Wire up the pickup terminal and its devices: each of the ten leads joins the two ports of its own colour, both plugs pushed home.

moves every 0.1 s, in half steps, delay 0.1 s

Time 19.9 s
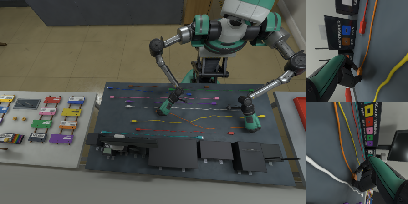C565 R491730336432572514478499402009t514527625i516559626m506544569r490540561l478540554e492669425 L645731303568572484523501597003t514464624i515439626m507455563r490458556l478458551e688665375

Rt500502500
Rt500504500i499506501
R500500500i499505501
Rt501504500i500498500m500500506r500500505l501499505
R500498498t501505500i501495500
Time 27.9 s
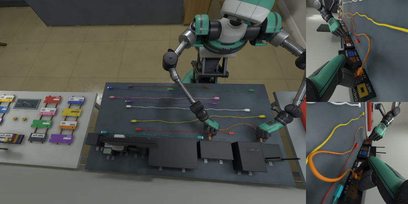C565 R571722291494571430600500492004t515533624i516560625m507545564r490543556l479542551e513671397 L646723284497571430600500496004t515465624i515439626m507455564r490457556l478458551e712669386

hold
R502500502498502500500 L501500496504504499500
R502500502496504499500 L501500494506510499500
R502498500 L499500492508512499500
R500498498498502502500 L499500494506508501500
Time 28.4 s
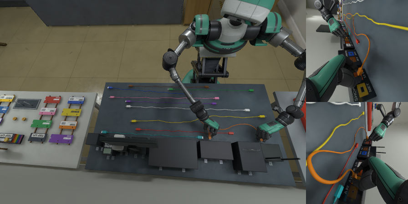C565 R572722291494570429600499490004t515533624i516560625m507545564r490543556l479542551e513670398 L646723284495573431600500493004t515465624i515439626m507455564r490457556l478458551e710670385

R500498498498502502500 L499498496504504501500
R500500498 L498500498
hold
hold
R500498500
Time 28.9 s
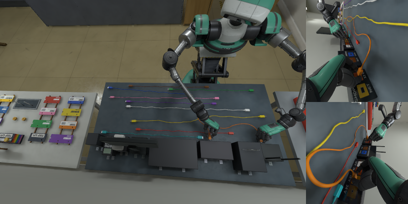C565 R572722290492569428599500489004t515533624i516560625m507545564r490543556l479542551e513670397 L646723283492575434599501489004t515465624i515439626m507455564r490457556l478458551e708671384

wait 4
R500500498502500500500 L500498498
R501500496
R501500494 L499500496t500493498i501509497
R499500494 L499500494
R499498494 L499498494
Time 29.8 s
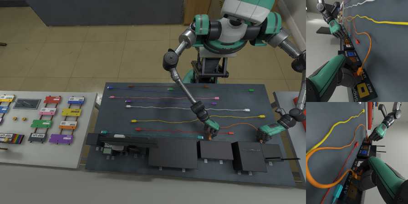C565 R572722290492570429599500489004t515533624i516560625m507545564r490543556l479542551e514670397 L646723282492575434599500489004t514465624i515439626m507455564r490457556l478458551e707671383

R499498494 L499498494
R499498494 L499498494
Rt500509498i501492498
Rt500510497i501490497m500500499 L501500496t501490498i502510497
Rt500512496i502488496 Lt501488497i502511496m500500499
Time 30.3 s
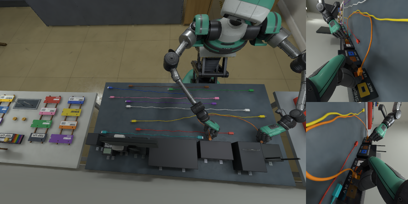C565 R572722289492570429599500489004t515533624i516559625m507545564r490543556l479542551e515671396 L646723281492575434599500489004t515466624i516440625m507455564r490457556l478458551e706672383

Rt500513496i502487495 Lt501486496i502513495
Rt501515495i503485494 Lt500485495i502515495
Rt501516495i503485494 Lt501483494i503516494
R499500496t501519493i503482493 L501500496t501479492i503520492
R499500494t503529488i505473487 L501500494t503470487i506529486
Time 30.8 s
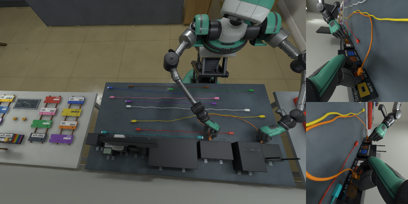C565 R572722289492570429599500489003t515533624i517559625m507545563r490543556l479542551e515671396 L646723281492575434599500489003t515465624i516440625m507455563r490457556l478458551e706672383

R498500489502500502500t503530487i505472486 L500500490498500498500t503469486i506530485
R496502485501500504500i506471486 L500500486499500496500i506531485
R495502483499502504500 L503502482499500494500
R495504483499502504500 L503504480
R493504481499502504500 L503506480499498496500t499470486
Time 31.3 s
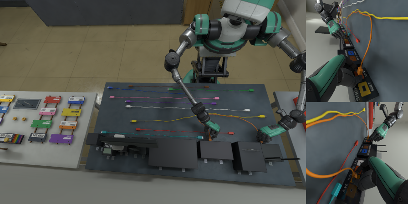C565 R571722288491570429599502489002t516534624i516559625m507545563r490543556l479542551e516671395 L646723280494575434599498489002t518464624i516440625m507455563r490457556l478458551e704671382

hold
Lt500469485i505530485
L505506481
hold
hold
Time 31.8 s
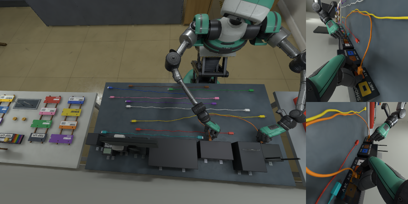C565 R571722287490570429599504489002t516535624i516559625m507545563r490543556l479542551e517670394 L646722280495575434599497489002t519464624i517440625m507455563r490457556l478458551e703671381

hold
L504504478508498499500
L504502476518498499500
L504502476
L504506478500498498500
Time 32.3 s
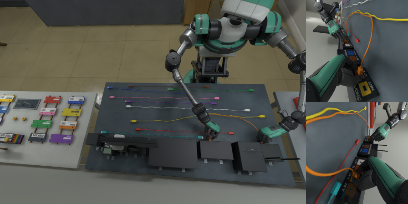C565 R571722287489570429599504489002t516535624i516559625m507545563r490543556l479542551e517670394 L646722280495579439599497488002t519464624i517440625m507455563r490457556l478458551e700670380

L503510480486498500500
L505512481480498501500
L505514481480498501500
L506512479486498500500
L504510478496498499500
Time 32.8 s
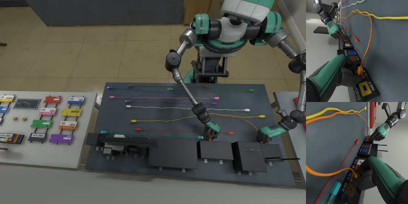C565 R571722287489570429599504489002t516535624i516559625m507545563r490543556l479542551e517670394 L646722280494575434599497488002t519464624i517440625m507455563r490457556l478458551e703672381

L504508476504496499500
hold
hold
L506508477498498500500
hold
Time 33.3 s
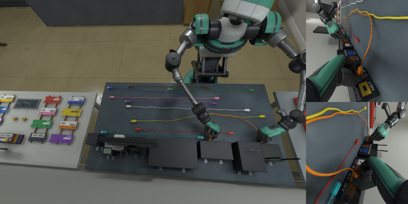C565 R571722287490570429599504489002t515535624i516559625m507545563r490543556l479542551e517671394 L646722280495575434599496488002t519464624i517440625m507455563r490457556l478458551e703671381

hold
L504506474508498499500
L505504472516496499500
Rt502529487i506470485l500500499 L505504472512496498500
L504506474500496498500
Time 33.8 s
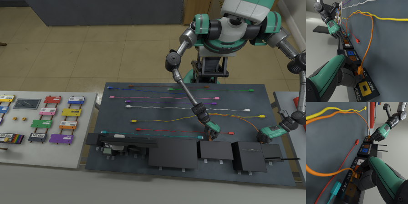C565 R571722287489570429599504489002t515535624i516559625m507545563r490543556l479542551e517671394 L646722280495580440599497488002t519464624i517440625m507455563r490457556l478458551e699671379

L506512477486498500500e508502503
L506514479478498500500e523506510
L506514477478496500500e519510507
L506514477486496502500e509510506
L506512475496498501500
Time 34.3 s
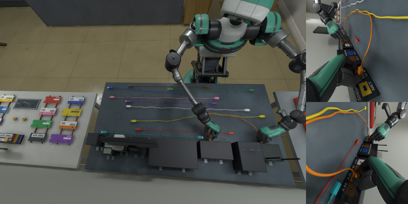C565 R571722287489570429599504489002t515535624i516559625m507545563r490543556l478542550e517671394 L646722280495575434599496488002t520464624i517440625m507455563r490457556l478458551e703671381

L506508473502498498500
L505508472504496499500
hold
hold
L505506470508498499500
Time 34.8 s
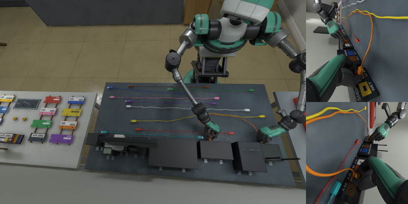C565 R571722287490570429599504489002t515535624i516559625m507545563r490543556l478542550e517671394 L645722280495576435599497488002t520464624i517440625m507455563r490457556l478458551e702671381

L505504470516498499500
L505504470511496498500
L505508472496496499500
L506512475484496499500
L506516475476496500500
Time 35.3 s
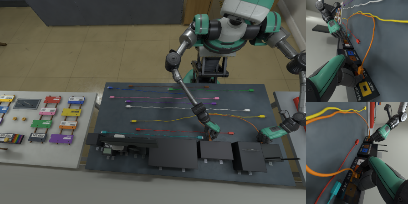C565 R571722287490570429599504489002t515535624i516559625m507545563r490543556l478542550e517671394 L645722279495580441599497487002t520464624i517440625m507455563r490457556l478458551e698670379

hold
L507512471494496501500
L507508469508496499500
L505504466516496499500
L505504468514496498500
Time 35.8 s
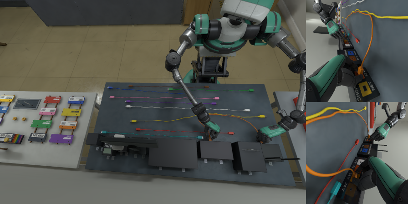C565 R571722287489570429599504489002t515535624i516559625m507545563r490543556l478542550e517671394 L645722280495577436599497488002t520464624i517440625m507455563r490457556l478458551e701671380

L505506470504496499500
L506510473488496500500
L506514475478496500500
L506516475476496500500
R496506487 L506516473482496501500
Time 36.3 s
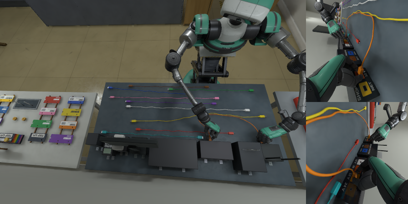C565 R571722287489570429599504489002t515535624i516559625m507545563r490543556l478542550e517671394 L645722280495578437599497488002t520464624i518440625m507455563r490457556l478458551e700671380

L507512471492498501500
L507508469502498500500
L507508469504496499500
hold
hold
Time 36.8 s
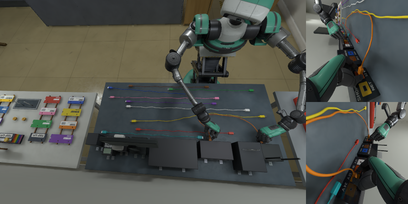C565 R571722287489570429599504489002t515535624i516559625m507545563r490543556l478542550e517671394 L645722280494576435599497487002t520464624i517440625m507455563r490457556l478458551e702672381

L505506468506496499500
L505504466516496499500
hold
L505508470496496499500e485496493
L507512471482496499500
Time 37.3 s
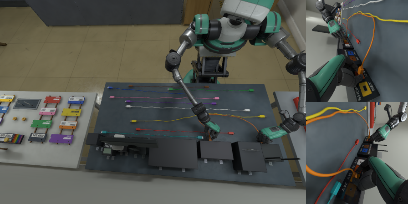C565 R571722287489570429599504489002t515535624i516559625m507545563r490543556l478542550e517671394 L645722279495581442599497487002t520464624i518440625m507455563r490457556l478458551e697671378

L506516473476496500500
L507514471
L507512469494496501500
L506508464508496499500
L506504464516496499500
